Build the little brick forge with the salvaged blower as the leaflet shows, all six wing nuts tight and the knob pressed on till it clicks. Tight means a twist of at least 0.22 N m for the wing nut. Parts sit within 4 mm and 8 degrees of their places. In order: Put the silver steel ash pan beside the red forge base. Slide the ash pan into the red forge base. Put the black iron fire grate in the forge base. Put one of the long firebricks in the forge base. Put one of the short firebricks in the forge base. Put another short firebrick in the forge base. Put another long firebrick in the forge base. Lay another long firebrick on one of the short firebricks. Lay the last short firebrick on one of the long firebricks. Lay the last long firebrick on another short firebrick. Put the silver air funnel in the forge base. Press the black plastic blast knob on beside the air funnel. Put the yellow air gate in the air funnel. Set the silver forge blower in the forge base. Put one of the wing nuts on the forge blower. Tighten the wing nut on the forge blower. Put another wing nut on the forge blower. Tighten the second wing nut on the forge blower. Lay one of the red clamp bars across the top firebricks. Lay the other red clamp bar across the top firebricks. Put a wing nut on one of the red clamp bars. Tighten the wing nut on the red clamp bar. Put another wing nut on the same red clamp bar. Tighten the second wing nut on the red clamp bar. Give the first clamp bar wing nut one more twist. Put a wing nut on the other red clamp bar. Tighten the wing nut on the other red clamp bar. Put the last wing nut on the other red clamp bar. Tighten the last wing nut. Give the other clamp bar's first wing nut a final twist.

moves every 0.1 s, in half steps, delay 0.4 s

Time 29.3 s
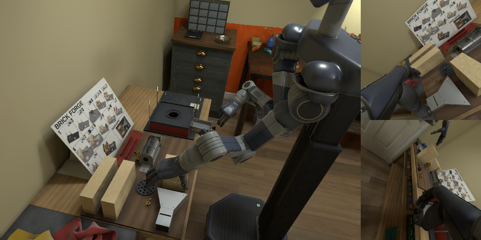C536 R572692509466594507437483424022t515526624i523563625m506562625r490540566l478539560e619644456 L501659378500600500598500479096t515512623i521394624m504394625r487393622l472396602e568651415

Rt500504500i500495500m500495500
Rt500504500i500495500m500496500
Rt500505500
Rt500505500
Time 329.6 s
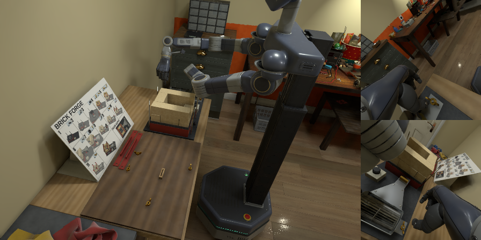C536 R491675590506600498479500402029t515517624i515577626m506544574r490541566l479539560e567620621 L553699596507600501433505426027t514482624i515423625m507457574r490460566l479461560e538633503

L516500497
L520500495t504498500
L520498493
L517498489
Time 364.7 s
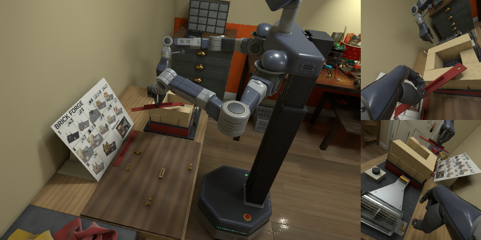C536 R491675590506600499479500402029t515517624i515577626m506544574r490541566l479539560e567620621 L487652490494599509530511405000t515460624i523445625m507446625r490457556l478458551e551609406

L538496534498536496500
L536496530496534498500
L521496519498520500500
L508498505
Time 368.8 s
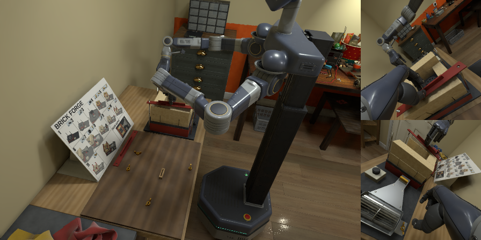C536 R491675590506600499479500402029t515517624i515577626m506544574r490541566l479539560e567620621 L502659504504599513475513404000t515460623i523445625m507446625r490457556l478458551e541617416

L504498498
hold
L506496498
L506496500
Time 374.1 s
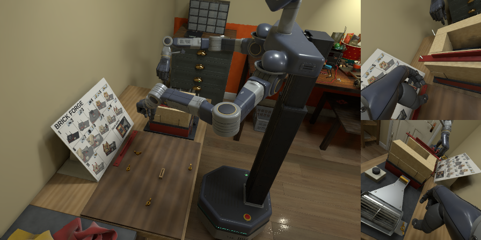C536 R491675590506600499479500402029t515517624i515577626m506544574r490541566l479539560e567620621 L474671484500600506556505417022t515472625i524435625m507435625r490460566l479461559e547613409

L462532472498464500500
L462532472496464500500
L462534474496464500500
L462534472496464500500
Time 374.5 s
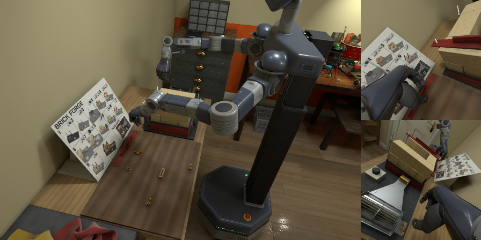C536 R491675590506600499479500402029t515517624i515577626m506544574r490541566l479539560e567620621 L465679477500600504576503435022t515472625i524435625m507435625r490460566l479461559e545613411

L464532472498466500500
L468526476498470500500e476506530
L483516487498482500500
L496502496
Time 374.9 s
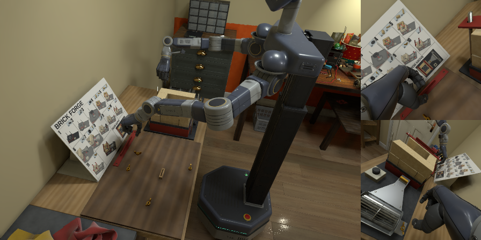C536 R491675590506600499479500402029t515517624i515577626m506544574r490541566l479539560e567620621 L456687471500600502591501459022t515472625i524435625m507435625r490460566l479461559e541611415

hold
hold
hold
L502518500500498500500
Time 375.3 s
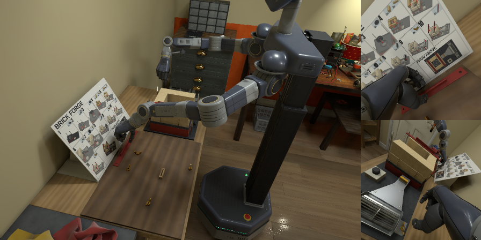C536 R491675590506600499479500402029t515517624i515577626m506544574r490541566l479539560e567620621 L449693466500600500598500479022t515472625i524435625m507435625r490460566l479461559e537613420

L502536502
L502536502
L502526500
L502514500
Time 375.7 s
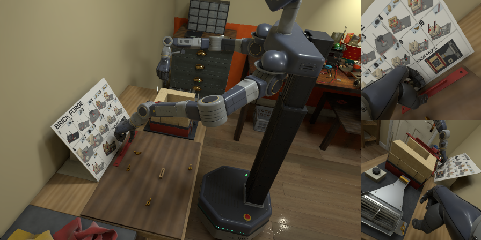C536 R492675590506600499479500402029t515517624i515577626m506544574r490541566l479539560e567620621 L450693466500600500598500479022t515472625i524435625m507435625r490460566l479461559e537612420

hold
hold
hold
hold
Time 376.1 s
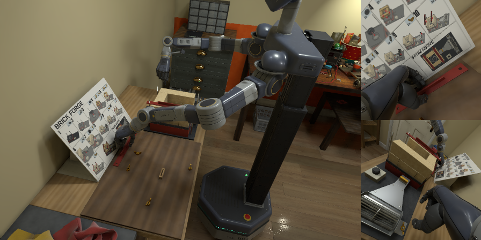C536 R491675590506600499479500402029t515517624i515577626m506544574r490541566l479539560e567620621 L449700466500600500598500480022t515472625i524435625m507435625r490460566l479461559e536617422

hold
L502496502
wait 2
L504498500
hold
Lt500495500i500503500m500504500
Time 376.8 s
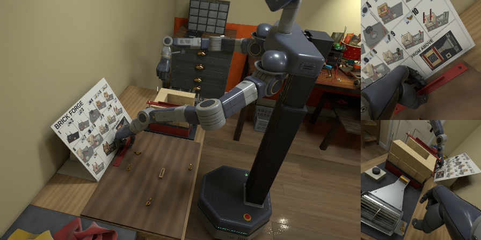C536 R491675590506600499479500402029t515517624i515577626m506544574r490541566l479539560e567620621 L449701466500600500598500480022t515472625i524435625m507435625r490460566l479461559e536618422

L502498500t500494500i500504500m500505500
Lt500494500i500504500
Lt500495500i500504500m500505500
Lt500495500i500504500m500505500
Lt500495500i500504500m500505500
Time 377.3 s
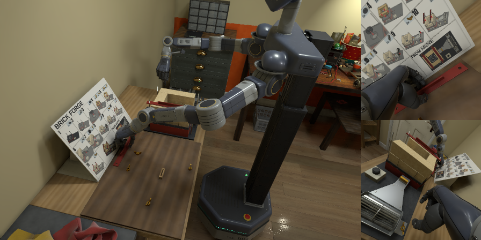C536 R491675590506600499479500402029t515517624i515577626m506544574r490541566l479539560e567620621 L449700466500600500598500480018t515470625i524436625m507437625r490460566l479461559e537618422

Lt500495500i500505500m500505500
Lt500495500i500505500m500505500
Lt500499500i500505500m499500500
Lt500495498i499501499m499502498
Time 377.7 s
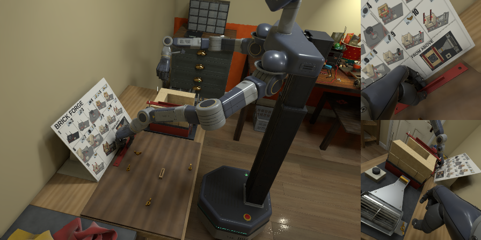C536 R491675590506600499479500402029t515517624i515577626m506544574r490541566l479539560e567620621 L449700466500600500598500480006t515463625i524442625m507443625r490460566l479461559e536618422

Lt501488496i498504498m499505497r500500498l500499499
Lt501482493i498506497m500509496r500500497l501500497
Lt502481493i498508497m500509496
L502492500r500500497l501499497
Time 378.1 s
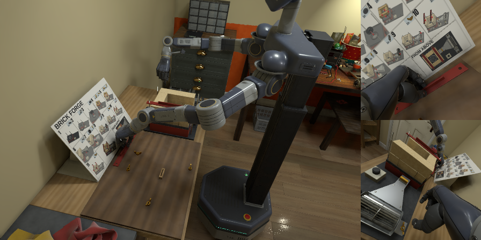C536 R491675590506600499479500402029t515517624i515577626m506544574r490541566l479539560e567620621 L449700466500600500598500480002t515462625i524445626m506445626r490460566l479461559e536618422

L502464500r500500497l501500497e498476496
L502430500500500500500e501456488
L502404502t501483493r500500497l500500498e503448486
L504392502e503442488
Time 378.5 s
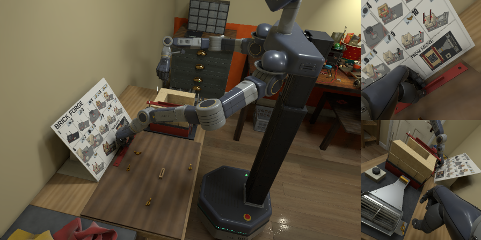C536 R491675590506600499479500402029t515517624i515577626m506544574r490541566l479539560e567620621 L449700466500600500598500480000t515459624i523445625m507445625r490460563l479461557e537618422

L504388504500502500500e505444488
L507390508500504500500r500499498l500499498e507448491
L513394513500508500500e508452493
L520396523500514500500e508456495
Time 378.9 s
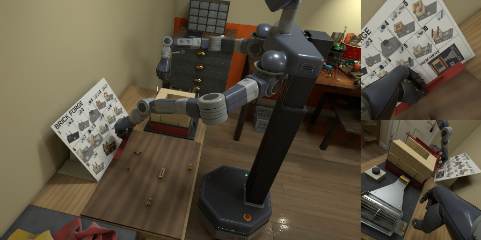C536 R491675590506600499479500402029t515517624i515577626m506544574r490541566l479539560e567620621 L449685466500600500598500480000t516459624i523445625m507445625r490460560l479461554e537610419

L530408536500522498500r500499498l500499499e508462497
L541420547500528498500e506470500
L548442557500532500500e504482500
L550464559500536500500r499498499l500499500e500498500
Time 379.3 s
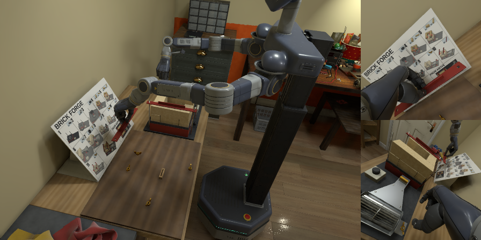C536 R491675590506600499479500402029t515517624i515577626m506544574r490541566l479539560e567620621 L451662468499600500597501475000t516459624i523445625m507445625r490459558l479460552e540597416

L550484559500538500500e496508502
L550494559502536500500e492516505
L550500561502536500500e489518509
L550504561500536500500e487518511
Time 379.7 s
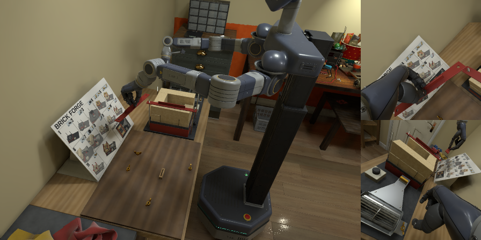C536 R492675590506600499479500402029t515517624i515577626m506544574r490541566l479539560e567620621 L460647479500600499589500454000t516459624i523445625m507445625r490458556l478459551e542590415

L552506561500536500500e483520515
L550504561500536498500e481522517
L550504559500536498500e479520521
L550506559500538500500e480516523
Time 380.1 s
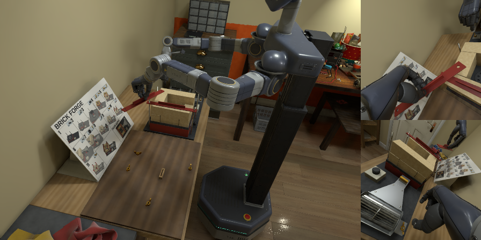C536 R491675590506600499479500402029t515517624i515577626m506544574r490541566l479539560e567620621 L470646492499600500573500431000t516459624i523445625m507445625r490457556l478458551e541592415

L552506561502536500500e478518528
L552504561502536500500e478520528
L550504559500536500500e476522532
L550504559500536500500e474518538
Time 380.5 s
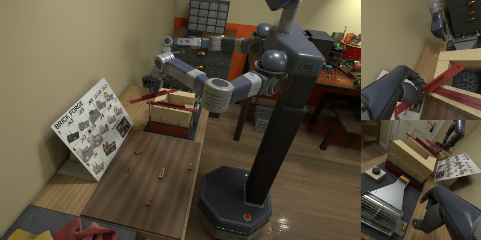C536 R491675590506600499479500402029t515517624i515577626m506544574r490541566l479539560e567620621 L481648506500600499551499414000t516459624i523445625m507445625r490457556l478458551e538596418

L552506559500536500500e473516544
L550504559500536500500e473516546
L550504559500536500500e475516548
L550506559502536500500e475514552
